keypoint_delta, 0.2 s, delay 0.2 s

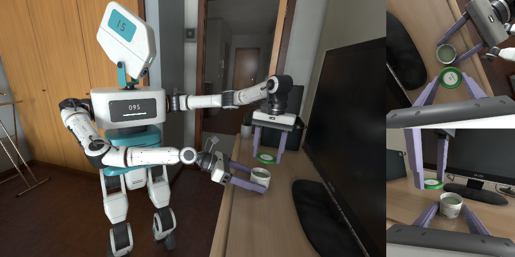R 233 369 520, 94 32 -10, -11 0 -99, 76. L 278 307 584, 0 100 0, -82 0 57, 71. Camera 386, 1 33 94, 100 -2 0

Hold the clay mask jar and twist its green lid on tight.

R505500499499501501499501501 L500500500508499495492499506
